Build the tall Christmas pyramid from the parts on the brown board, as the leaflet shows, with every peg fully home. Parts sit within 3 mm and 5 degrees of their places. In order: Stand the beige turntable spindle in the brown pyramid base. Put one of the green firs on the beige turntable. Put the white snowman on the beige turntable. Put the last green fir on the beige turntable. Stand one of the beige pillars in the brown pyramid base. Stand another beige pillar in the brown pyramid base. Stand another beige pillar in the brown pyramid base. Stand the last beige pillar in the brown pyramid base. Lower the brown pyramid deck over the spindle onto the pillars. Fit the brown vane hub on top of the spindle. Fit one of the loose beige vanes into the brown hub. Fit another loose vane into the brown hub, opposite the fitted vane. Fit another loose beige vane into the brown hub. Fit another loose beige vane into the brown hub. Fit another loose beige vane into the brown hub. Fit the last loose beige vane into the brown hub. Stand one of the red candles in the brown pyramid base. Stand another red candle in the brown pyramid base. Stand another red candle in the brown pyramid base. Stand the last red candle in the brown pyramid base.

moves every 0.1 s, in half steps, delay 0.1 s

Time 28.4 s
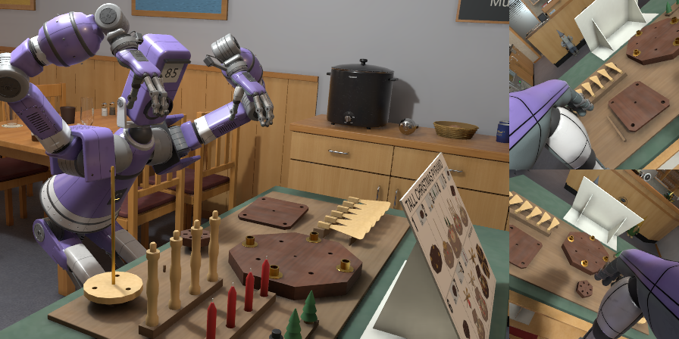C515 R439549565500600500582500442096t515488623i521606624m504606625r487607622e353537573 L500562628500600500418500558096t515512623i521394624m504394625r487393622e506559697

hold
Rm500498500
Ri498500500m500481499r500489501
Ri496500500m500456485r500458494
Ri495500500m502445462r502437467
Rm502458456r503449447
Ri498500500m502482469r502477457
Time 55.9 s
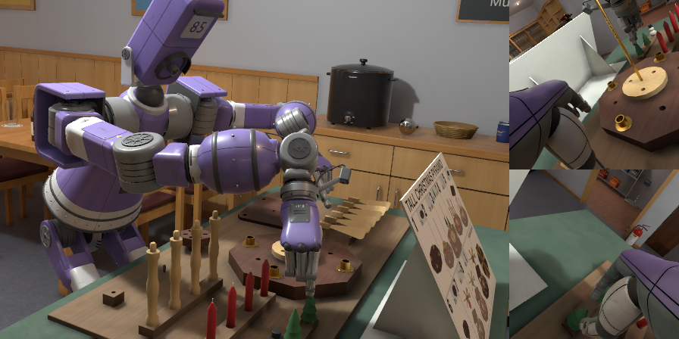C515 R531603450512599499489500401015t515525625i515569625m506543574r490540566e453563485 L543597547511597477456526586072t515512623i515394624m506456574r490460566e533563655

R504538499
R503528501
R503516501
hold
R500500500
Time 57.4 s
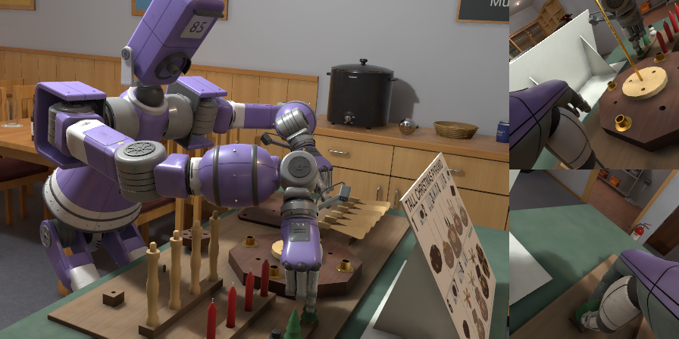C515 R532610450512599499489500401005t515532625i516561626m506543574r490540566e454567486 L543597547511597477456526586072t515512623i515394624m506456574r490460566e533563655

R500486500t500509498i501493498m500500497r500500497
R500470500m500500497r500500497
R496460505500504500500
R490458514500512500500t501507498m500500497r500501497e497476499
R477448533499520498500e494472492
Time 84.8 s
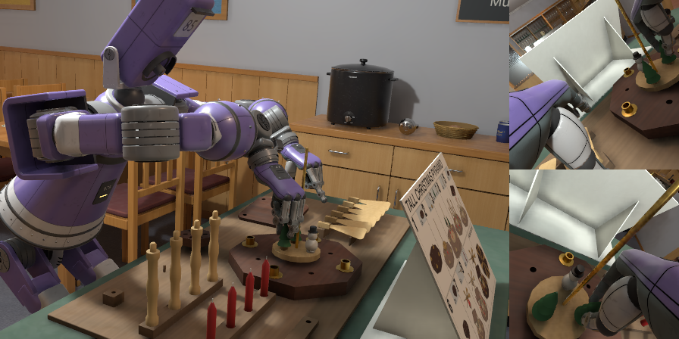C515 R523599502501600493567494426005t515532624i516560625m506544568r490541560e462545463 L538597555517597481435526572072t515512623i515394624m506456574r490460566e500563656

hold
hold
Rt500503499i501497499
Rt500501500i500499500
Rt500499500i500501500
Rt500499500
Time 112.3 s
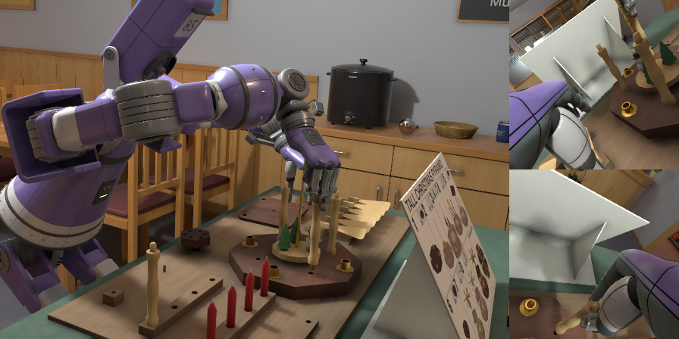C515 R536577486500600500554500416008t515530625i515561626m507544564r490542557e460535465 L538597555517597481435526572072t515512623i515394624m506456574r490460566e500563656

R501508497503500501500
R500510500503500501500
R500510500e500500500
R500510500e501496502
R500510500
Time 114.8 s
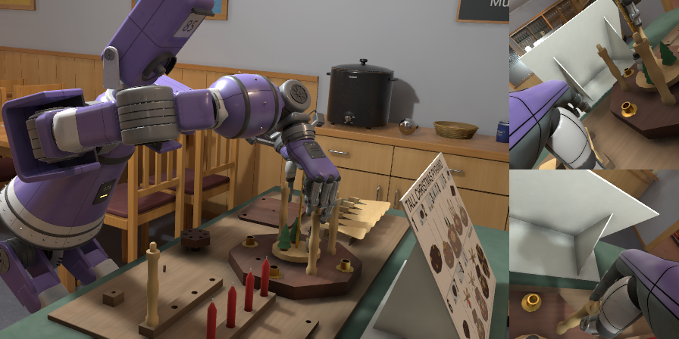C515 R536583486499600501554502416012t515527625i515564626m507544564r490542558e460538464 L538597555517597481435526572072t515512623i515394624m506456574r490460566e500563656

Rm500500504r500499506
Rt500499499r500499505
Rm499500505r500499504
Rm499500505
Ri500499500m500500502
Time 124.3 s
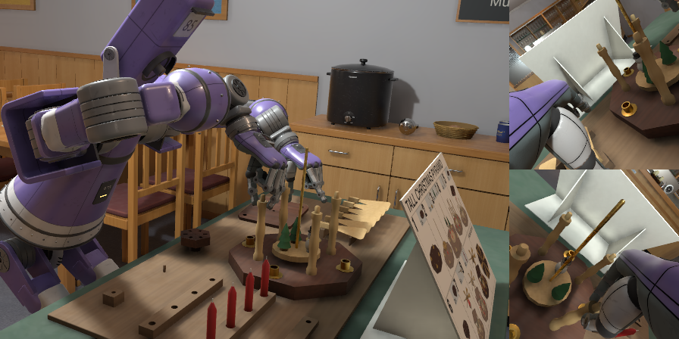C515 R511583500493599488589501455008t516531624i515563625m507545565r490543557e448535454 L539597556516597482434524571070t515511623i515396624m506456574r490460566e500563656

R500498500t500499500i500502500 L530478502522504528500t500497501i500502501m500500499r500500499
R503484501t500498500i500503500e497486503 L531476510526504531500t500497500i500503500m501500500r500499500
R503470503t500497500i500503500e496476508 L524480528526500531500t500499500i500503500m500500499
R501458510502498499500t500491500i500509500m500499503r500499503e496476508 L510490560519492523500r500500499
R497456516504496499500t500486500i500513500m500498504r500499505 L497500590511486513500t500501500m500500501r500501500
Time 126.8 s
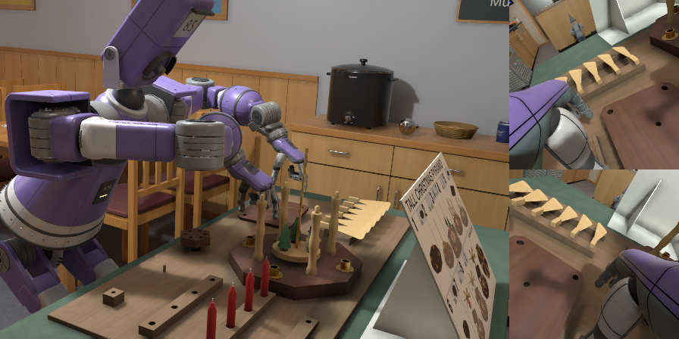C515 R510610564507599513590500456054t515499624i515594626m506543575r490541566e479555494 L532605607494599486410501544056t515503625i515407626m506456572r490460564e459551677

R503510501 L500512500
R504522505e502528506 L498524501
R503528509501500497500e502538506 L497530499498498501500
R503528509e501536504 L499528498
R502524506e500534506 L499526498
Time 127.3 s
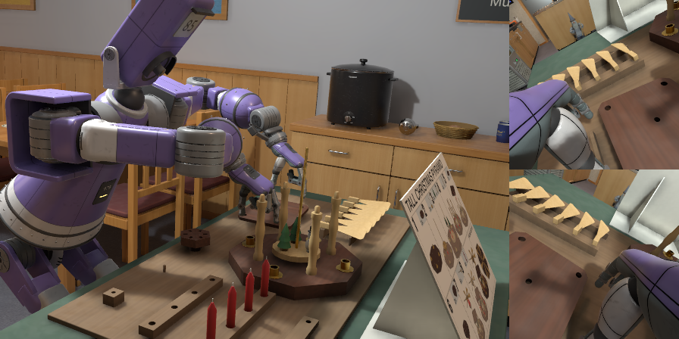C515 R511614565508599514590499456054t515499624i515594626m506543575r490541566e479559495 L531609607494599485410501544056t515503625i515407626m506456572r490460564e459551677

R502522506e499534504 L499522498
R502514506e499528503 L499516498
R502510506e499522504 L499510496
R503504508e500514506 L496506495
R505504509 L495502491
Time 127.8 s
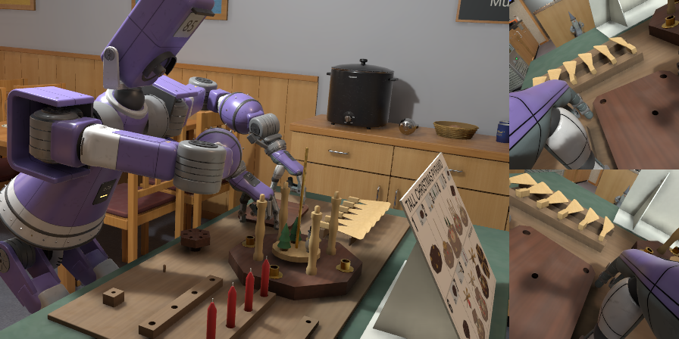C515 R512618567508599514590499456055t514499624i515594626m506543575r490541566e479566496 L531614606494599485410501543056t515503625i515407626m506456572r490460564e460551677

R506502511 L494502489
R506502511 L497502491
Rt503501501 L497502492
Rt505502501
Rt506502501
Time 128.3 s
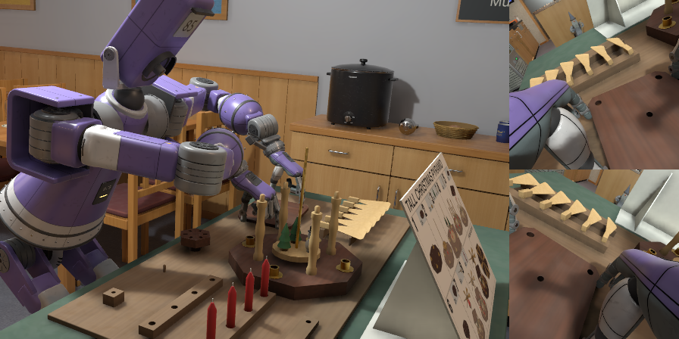C515 R513618568508599514590499456056t511498624i514594625m506543575r490541566e479567498 L530615604494599485410501543056t512503625i513407625m506456572r490460564e461552676

Rt507502501
R502500506 L499500496
R502492506t508502501i502501500 L499490496
R501480504t506501500i502499500 L499480496
R503464501501500497500t504501500m500500499r500500499 L500468494
R504454494503500497500t503500500m500500498 L504458486498502501500
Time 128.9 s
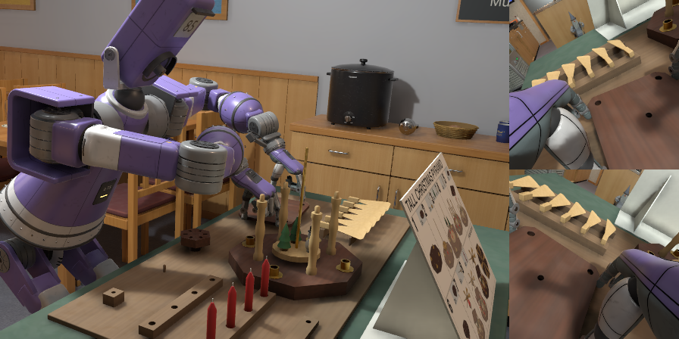C515 R513616568508599513590499456055t513499624i514594625m506543575r490541566e479567498 L530612604494599485410501543056t511503625i513407625m506456572r490460564e461551677

R511444482507502495500t502502500 L510446475498504501500
R515436469513504494500e491454456 L519440462496506501500
R518426460518506492500e484440442 L525432451497508503500
R518422456519508489500e479450440 L528430446495510504500
R519424451521508488500i501499501 L529430443493510505500
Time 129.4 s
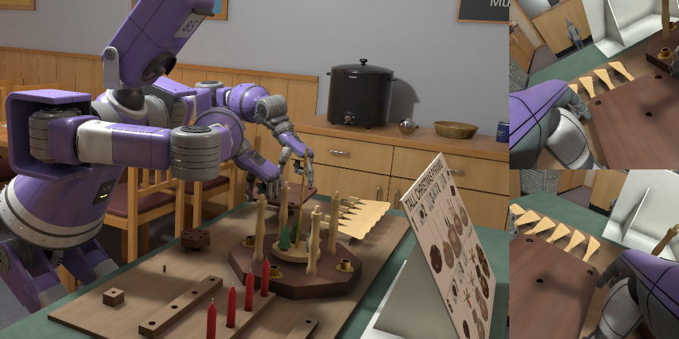C515 R516600561514597522588499452054t512499624i514594625m507543573r490541565e478558489 L535597597492598484412501547056t511503625i513407625m506456572r490460564e468553675

R518426447521508488500 L528430442491508505500
R517426445519506489500 L527430438491508505500
R516426444518506490500 L527432436489510506500
R516428444516506490500e465478447 L527432436487510506500
R516428442513506489500 L526432434486508509500
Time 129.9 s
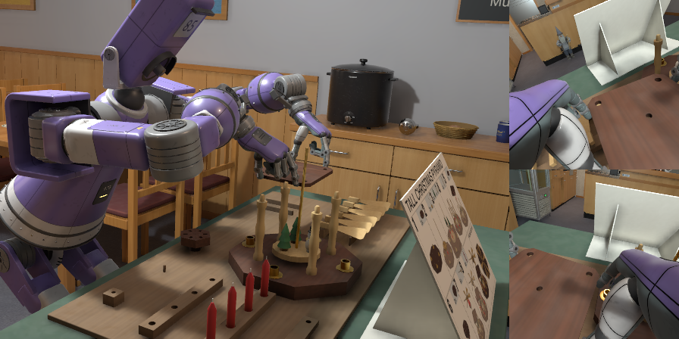C515 R521581547524590536584499446054t512500624i513594626m507543573r490541565e470553473 L543580582487596477415501553056t512503625i513407625m506456572r490460564e486556667

R516432442512506492500 L521436433486506509500
R515432440509504495500 L519438432486506509500e562492447
R515432438505504496500 L518438430488506508500
R512432437 L515438427488506508500
R511436433500502500500 L511440427487502506500
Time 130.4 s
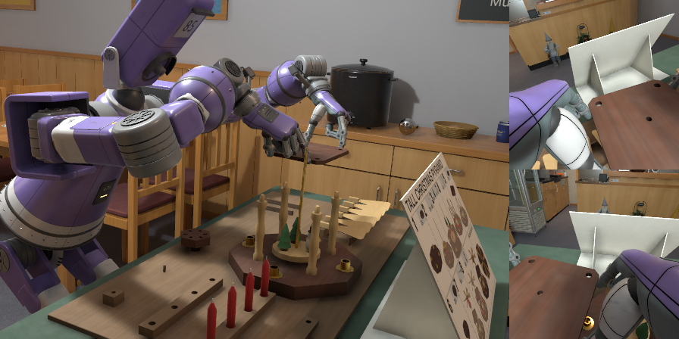C515 R525564531531586541581499442054t511500624i513594625m507543573r490541565e461548462 L548563565478592468418500557056t512503625i513407625m506456572r490460564e503556653

R510438431498500501500 L506444426489500506500
R506440426498498501500 L500444422491498505500
R505446422498494501500 L495448419493498505500
R501452417500490500500 L486456416494494502500
R496460415500488500500 L478464417496490501500e523470443
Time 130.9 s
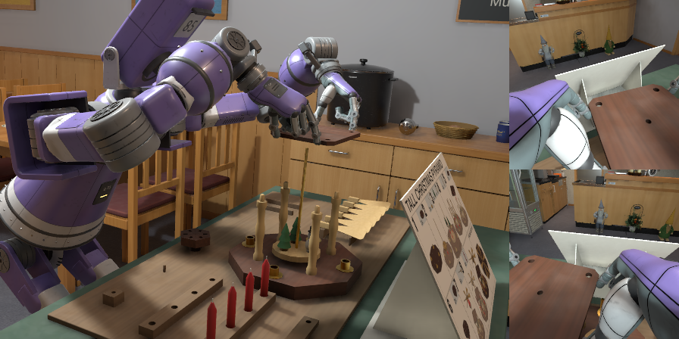C515 R526550512529587540582499443054t511500624i513594626m507543573r490541565e452544454 L549550546474588461417500556056t512503625i513407625m506456572r490460564e515551637

R489476419499486498500 L469478422498488501500e517474452
R486490429497486499500 L463494430497486499500e511482464
R487510443498488501500i502499500 L464512445497488499500
R488518458500490500500 L469520458498492501500
R492522475500492500500 L479522471498496501500
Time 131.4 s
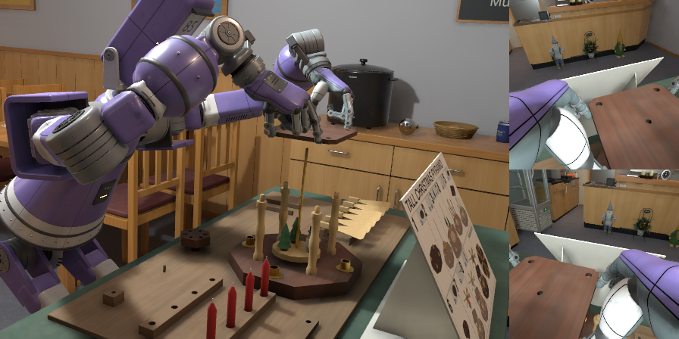C515 R523547493524587542588499452054t511500624i513594625m507543573r490541565e441547446 L542548529479588457411501546056t512503625i513407625m506456572r490460564e519546626

R494522487t504501501 L487522481498498501500
R497512499 L495514491
L496504495
L497500497
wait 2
R499502504502500499500i502498500 L497502497
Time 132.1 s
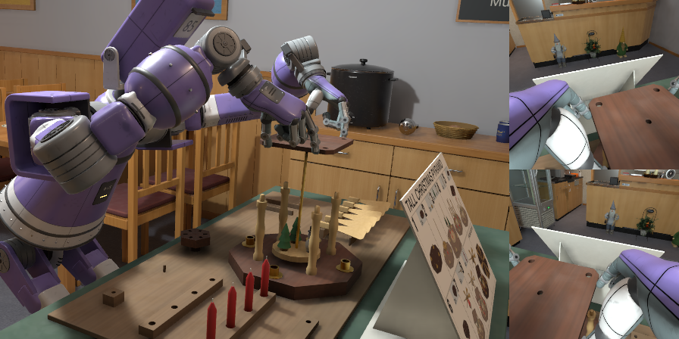C515 R522551490523588542589499454054t511500624i513595625m507543573r490541565e437551444 L541552527479587456410501544056t512503625i513407625m506456572r490460564e519548624

R498506505 L497506497501502502500
R498510505r500500499 L497510497
R499510504 L497510497
R502510506 L497510497
R502510506i502499501 L497510497
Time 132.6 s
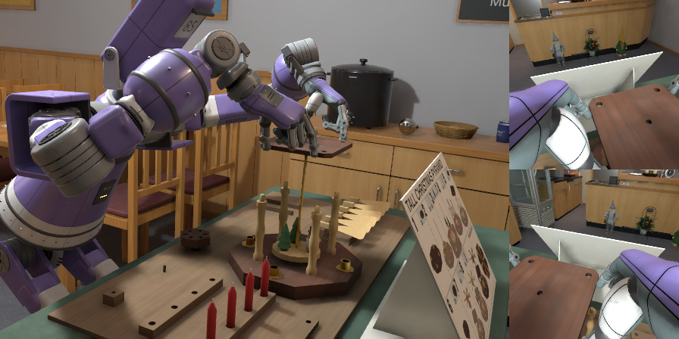C515 R521553490523587543589499454054t511499624i513594625m507543573r490541564e436552443 L540554527478588457411500545056t512503625i513407625m506456572r490460564e519548625

R500510506r500500501 L497512497
R499510504 L497510497
R500510506 L497510497
R502508506 L497510497
R502506506
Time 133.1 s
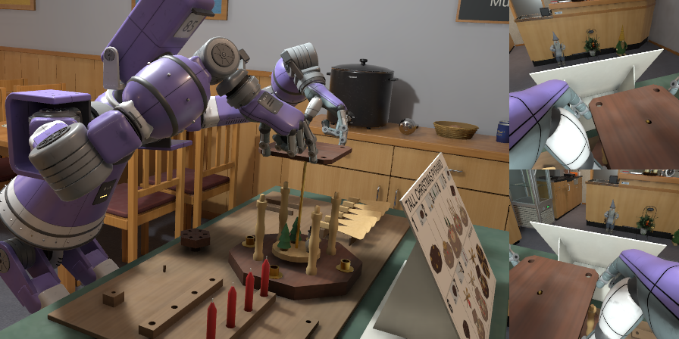C515 R521556490523587543589499454054t511500624i513594625m507543573r490541565e436554443 L540556527479588457411500545056t512503625i513407625m506456572r490460564e519550625

Rr500500499 L497502497
hold
hold
R499508503 L496508495
R498520501 L495520491
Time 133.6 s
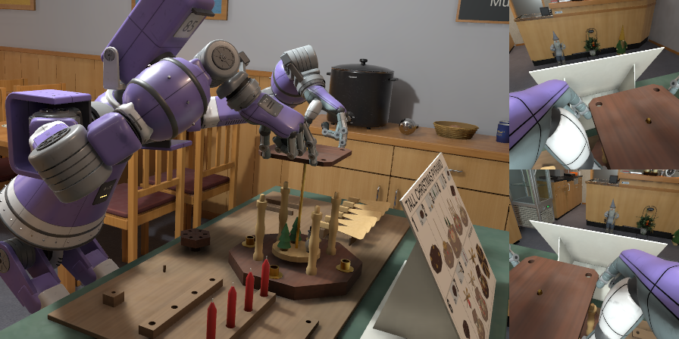C515 R522556490523587543589499454054t511500624i513594625m507543573r490541564e436554443 L540557527479588457411500545056t512503625i513407625m506456572r490460564e519550626

R497534497 L494536489
R496542495 L494544487
R496546495 L492546488
R497540497 L492540488
R498538501 L495538491e499514504
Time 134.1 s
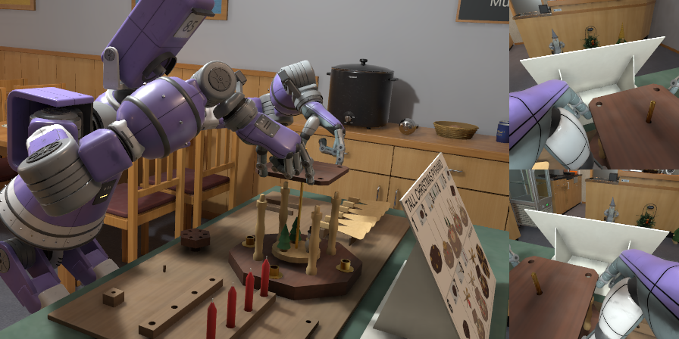C515 R521566488523587543589499454054t511499624i514594625m507543573r490541564e432559441 L539567525478588457411500545056t512503625i513407625m506456572r490460564e520554626

R499536503 L496536495e498512507
R499530504 L497530497e497510510
R500524506 L497524497
L497514497
hold
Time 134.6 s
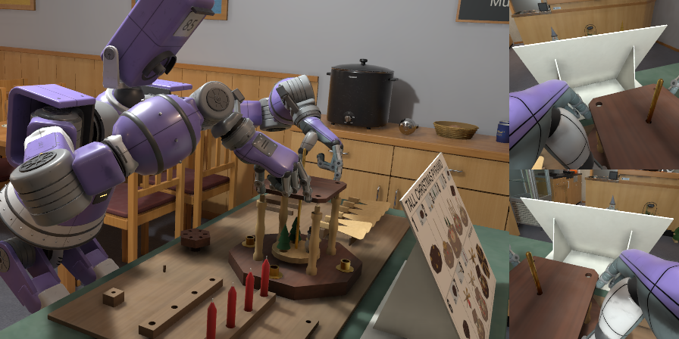C515 R520574487523587543589499454054t511500624i513594625m507543573r490541564e429563440 L539575524478588457411500545056t512503625i513407625m506456572r490460564e519557628

hold
R500500506 L497500497
R501504504 L499504496
R501508504 L499508496
R501510504 L499510496
R502510506 L497510497
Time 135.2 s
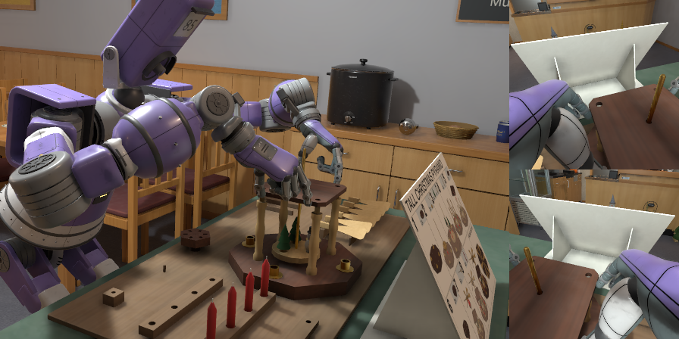C515 R520575487523587543589499454054t512500624i513594625m507543573r490541564e429564440 L539577524478588457411500545056t512503625i513407625m506456572r490460564e519558628

R502510506 L497510497
R500510506 L497508497
R499510504 L497508497
R499508504 L497510497
R502508506 L497510497
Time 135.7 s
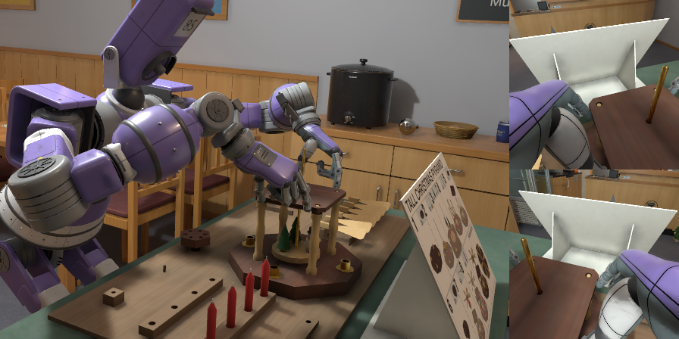C515 R520578487523587543589499454054t512500624i514594625m507543573r490541564e428565440 L539579524478588457411500545056t512503625i513407625m506456572r490460564e519559628

R502510506 L497510497
hold
hold
R501500502500500500500 L499500498
hold
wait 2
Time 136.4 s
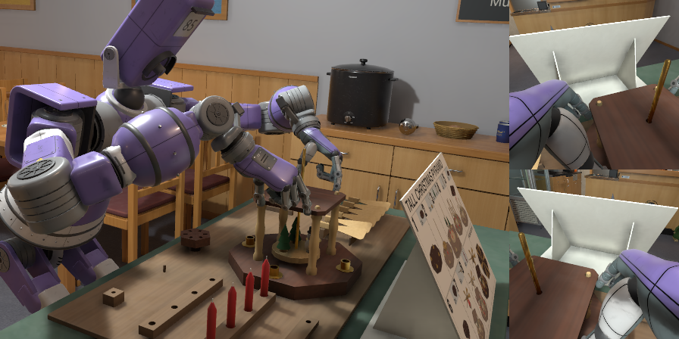C515 R520580487523588543589499454054t512499624i514594625m507543573r490541564e428566440 L539581524478588457411500545056t512503625i513407625m506456572r490460564e519560629

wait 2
R500500506 L497500497
R500500506502498499500t503500500i501500500r500500501 Lt503500500i502499500m500500501
Rt503498500i501502500m500500501r500500502 Li502497500m500500502r500500501
Rt503497500i501502500m500500502 Lr500500502
Rt504497500i502502500 Lt503501500i502497500
Rt504497500i502502500 Lt504501499
Rt505497500 Lt504502499i502497500
Rt505497500 Lt505502499i503497500
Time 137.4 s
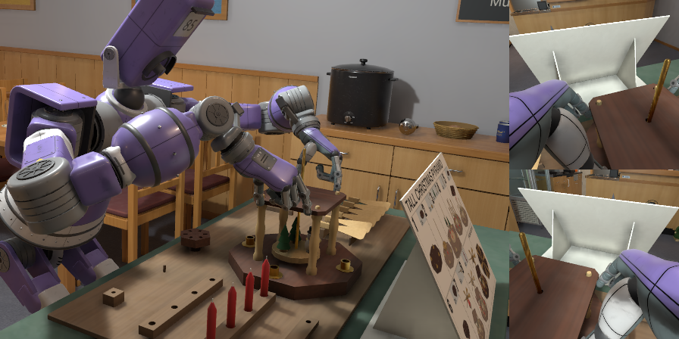C515 R520580487523587543589499454057t512498624i514596625m506543575r490541566e428566440 L539581524478588457411500545057t512502624i514404625m506456574r490460566e519560629

R497498499t506498500i503502500 L500498500t505502500
R491496486t506498500 L506498513t506502500
R481488475499498498500 L510494524500504500500
R468474469497492492500t501500500 L507488532505516496500t501501500i500501500
R455454473495484487500t498501500i499499500 L494480532507528491500t498500500i499501500
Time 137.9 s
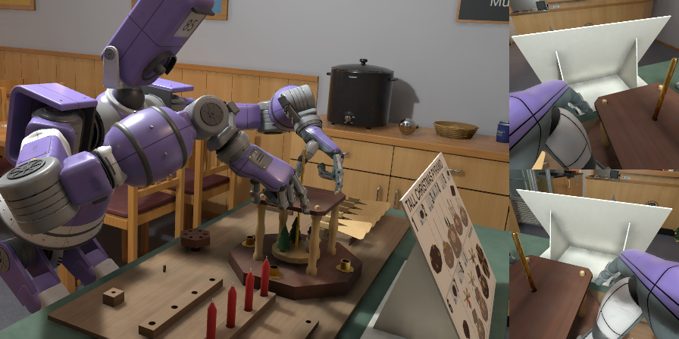C515 R518578484523587543589498455060t518495624i516598625m506543575r490541566e425566439 L541580527478588458412500547060t518504624i516402625m506456574r490460566e518560631

R444430490495478480500t497501500 L472468531509540484500i499501500
R440418504497478478500 L450464526511548477500
R444420511497480480500 L428466518512552473500t499499500
R455434509497484486500 L416476508512552473500
R466452505499490490500 L405486501514554474500e502480495
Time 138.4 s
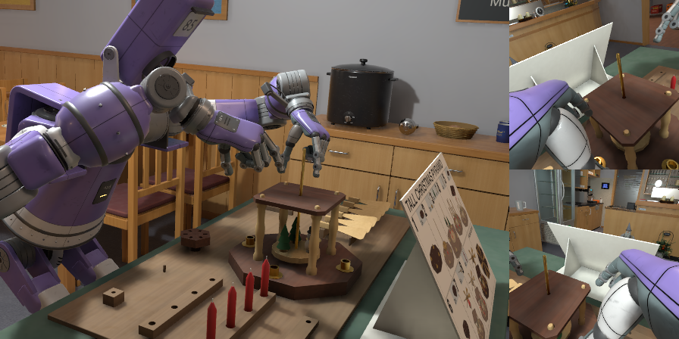C515 R504560483530584544594481472059t515496624i515597625m506543575r490541566e410562436 L529572534482595474438509578059t516504624i515403625m506456574r490460566e516557636

R479472501501494496500 L403500493513552476500
R492486501 L401512488512550479500
L399524484511548483500
R500500500 L400536480510548486500
L405548476509546490500
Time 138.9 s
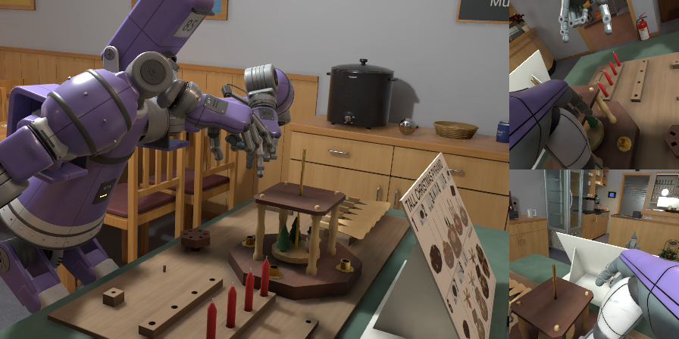C515 R500554483531584545594478475059t515496624i515597625m506543575r490541566e406560435 L504575533494599491480508598059t515503624i515403625m506456574r490460566e518555631

L406560473510546492500
L412566473509544495500e518520437
L421574472505542496500e514532436
L430580475503540497500e510540444
L447578480501534497500e504544456
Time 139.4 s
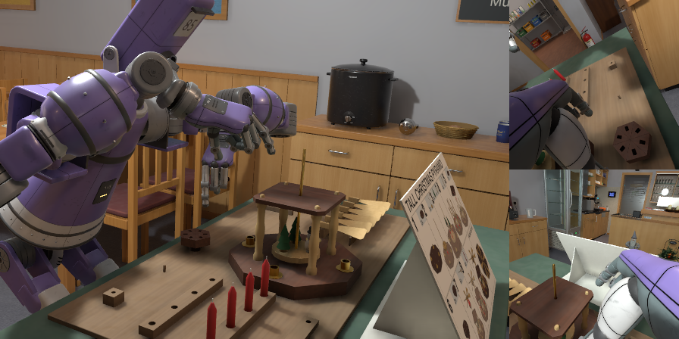C515 R500555483531584545594478475059t515496624i515597625m506543575r490541566e406560435 L481592526499600500520501598059t515503624i515403625m506456574r490460566e523559615

L466566486499526498500
L482550491499516498500
L492534496499508498500
L497516499
R500500500
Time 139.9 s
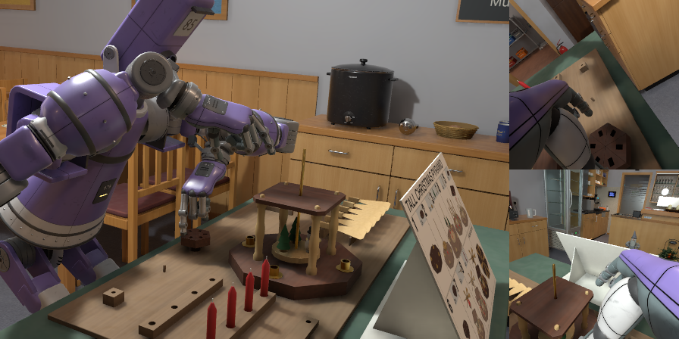C515 R500555483531584545594478475059t515496624i515597625m506543575r490541566e406560435 L475606524500600500536500593059t515503624i515403625m506456574r490460566e523569608

L503500501500500500500
hold
hold
L500516500
L501532502
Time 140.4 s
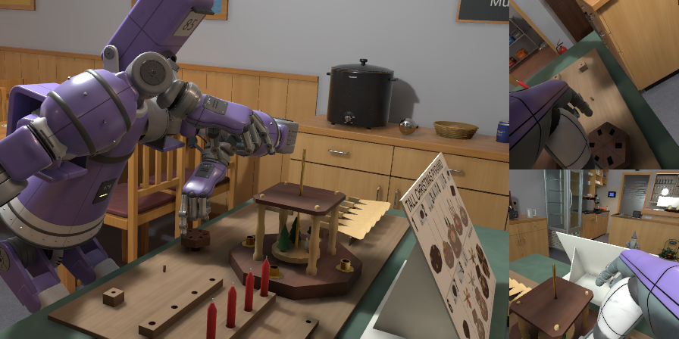C515 R500555483531583545594478475059t515496624i515597625m506543575r490541566e406560435 L475606524501600500536500593059t515503624i515403625m506456574r490460566e523569609

L501538502
L500530500
L500518500
L500506500
hold
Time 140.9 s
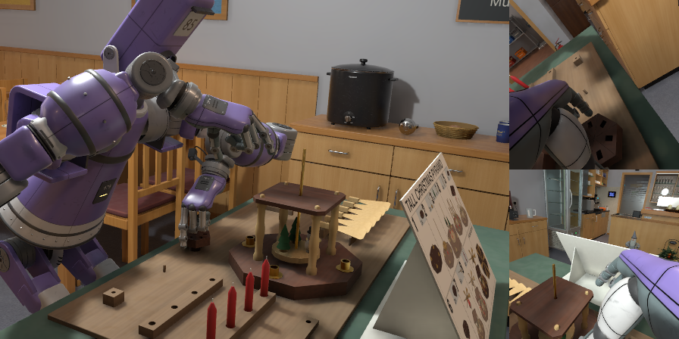C515 R500555483531583545594478475059t515496624i515597625m506543575r490541566e406560435 L475613524501600500536500593059t515503624i515403625m506456574r490460566e522574610

hold
Lt500492500i500506500
hold
Lt500492500i500506500
Lt500493500i500506500
Lt499493500i499506500
Lt500494500i500506500
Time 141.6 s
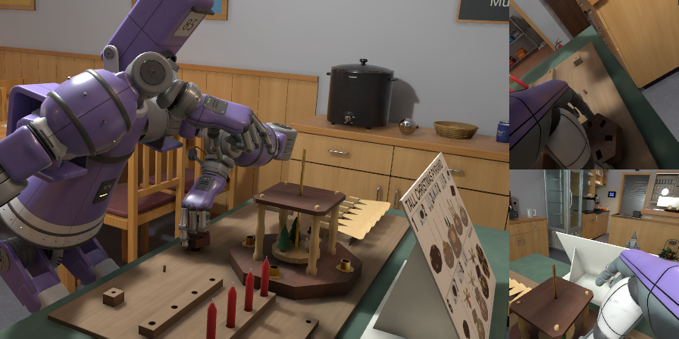C515 R500555483531583545594478475059t515496624i515597625m506543575r490541566e406560435 L475613524501600500536500593046t516494624i515410625m506456574r490460566e522574610

Lt500494500i500506500
Lt500498500i500503500
Lt500494500i500506500m500500498r500500498
Lm500500497r500500497
L500492500t500493500m500500497
L500478500m500500497r500500497
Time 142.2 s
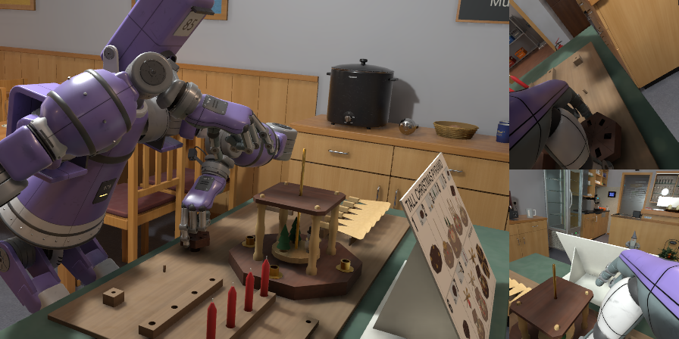C515 R500555483531583545594478475059t515496624i515597625m506543575r490541566e406560435 L475613524501600500536500593040t515490624i515415625m506456572r490460564e522574610

L502460499500498500500i501506500m500500497r500500497
L504444499501494502500m500500497
L515428495501486502500m500500497r500499498e509448495
Re496494499 L530414490500478500500
L545402484500474500500
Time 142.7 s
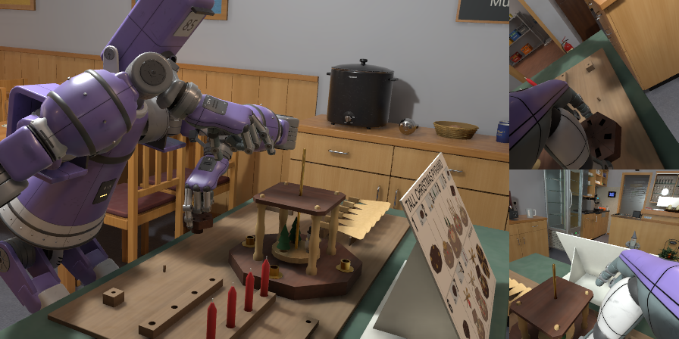C515 R500555483531583545594478475059t515496624i515597625m506543575r490541566e406560435 L477600523500600500530500595039t515490624i515415625m506456567r490459560e523567609

L557398480500472500500
L562402478500470500500t501494500i500506500r500499499
L568404476500470500500
L570406476500470500500
L572410475500470500500
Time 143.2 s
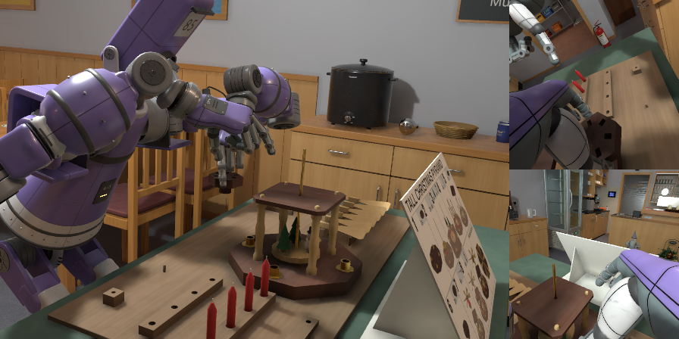C515 R500555483531583545594478475059t515496624i515597625m506543575r490541566e405559435 L493574518500600500504500600039t515490624i515415625m506456567r490458559e523551607

L573410473499468498500
L576414474499468498500e490444476
L576416474500468500500e488444470
L581416472500466500500e486446465
L579428473499464498500e484450461
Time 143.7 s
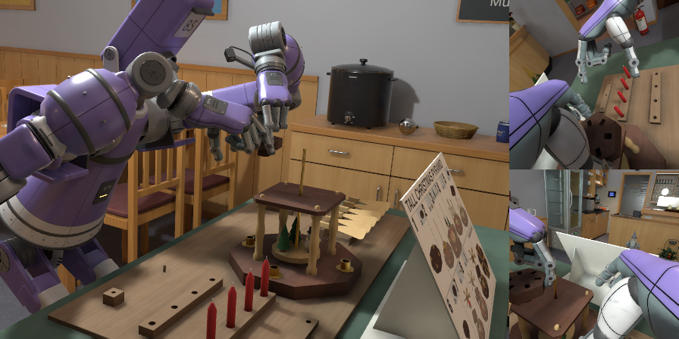C515 R500554483531583545594478475059t515496624i515597625m506543575r490541566e405559435 L512551511499600500476500597039t515490624i515415625m506456567r490458559e521538601

L578442473499464498500e484458465
L564462478499466498500
L551488482499470498500
L532514489501478497500
L515528495499486498500
